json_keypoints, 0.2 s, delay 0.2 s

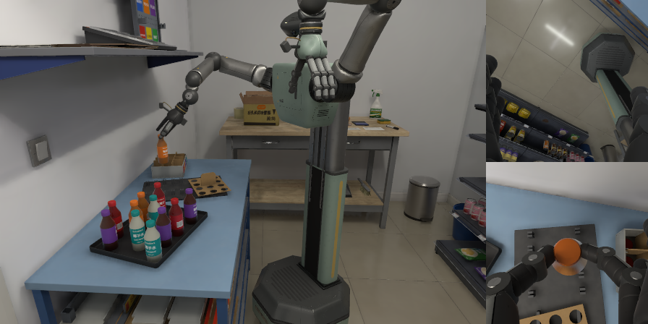R 649 -320 278, 62 -17 -77, -26 -97 1, 20, tips 0 -19 144, 23 79 145, 0 19 146, -23 78 145. L 386 456 541, 0 0 -100, 0 -100 0, 126, tips 0 76 145, 23 -74 147, 0 -74 147, -23 -74 147. Base. Camera 948 1180 636, -42 -85 -32, -90 45 -1
{"right": {"points": [574.6, -299.1, 369.4, 654.2, -300.2, 277.4, 643.9, -339.0, 277.7], "thumb": [0.0, -19.0, 144.4], "index": [23.0, 79.0, 144.8], "middle": [0.0, 18.9, 146.3], "ring": [-23.0, 78.3, 145.1]}, "left": {"points": [385.2, 456.0, 661.3, 385.6, 382.9, 541.3, 385.5, 529.0, 541.3], "thumb": [0.0, 75.7, 144.9], "index": [23.0, -74.1, 146.5], "middle": [0.0, -74.1, 146.5], "ring": [-23.0, -74.1, 146.5]}, "base": [0.0, 0.0, 0.000]}

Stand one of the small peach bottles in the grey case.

{"right": {"points": [567.3, -402.9, 358.6, 642.8, -424.9, 267.0, 632.0, -447.9, 267.2], "thumb": [0.0, -2.8, 138.4], "index": [23.0, 79.2, 144.7], "middle": [0.0, -6.1, 135.6], "ring": [-23.0, 78.9, 145.1]}, "left": {"points": [385.3, 455.9, 661.4, 385.5, 382.9, 541.4, 385.5, 529.0, 541.4]}, "base": [-0.1, 0.0, 0.000]}
